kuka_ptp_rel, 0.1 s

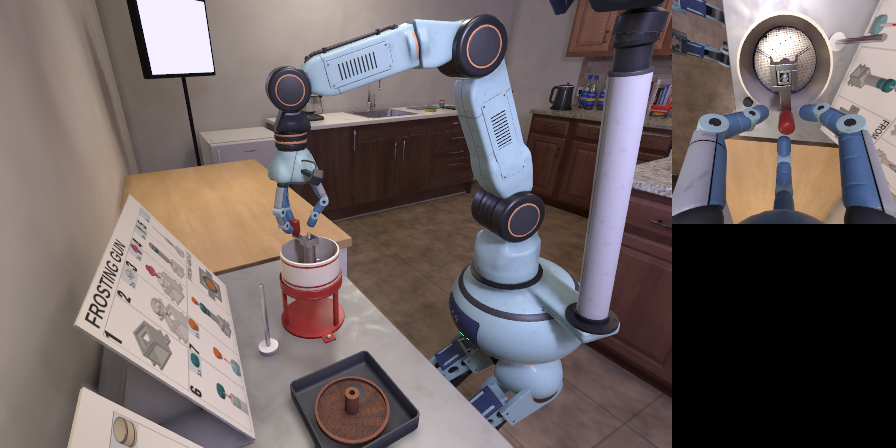R joints -3 7 88 -1 74 11, 455 24 207, 0 -1 -100, 99 -13 0, 41, tips 0 -28 147, 25 14 147, -25 14 146. Torso joints 190. Base. Camera 492 681 498, -16 -89 -42, -98 18 -2

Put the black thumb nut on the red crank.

PTP_REL {A1 -0.01, A2 -0.16, A3 -0.78, A4 0.01, A5 0.93, A6 -0.01}
GRIP(41.4)
